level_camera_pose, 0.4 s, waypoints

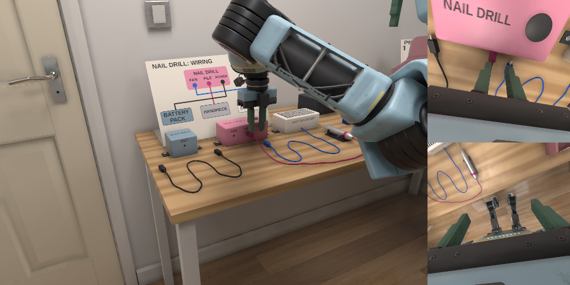R 531 3 793, 0 100 0, 98 0 22, 110. L 121 288 814, 0 100 0, 92 0 38, 26. Base. Camera 1132, -2 38 92, 100 5 0
R633501448500600500598500522110 L530572454500600500592500538026 B500500500

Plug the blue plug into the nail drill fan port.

L539575451500600500594500535026
